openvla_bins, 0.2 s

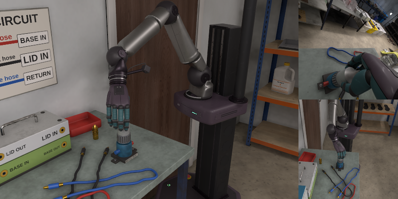R -88 84 1000, -1 92 39, 12 39 -91, 35, tips 14 22 124, 21 72 126, 4 72 125, -13 64 122, -28 66 109. Base. Camera 582, 0 -93 -37

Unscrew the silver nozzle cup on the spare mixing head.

128 128 128 127 51 96 51 128 129 128 128 128 128 128 128 128 128 128 128 128 128 128 128 128 128
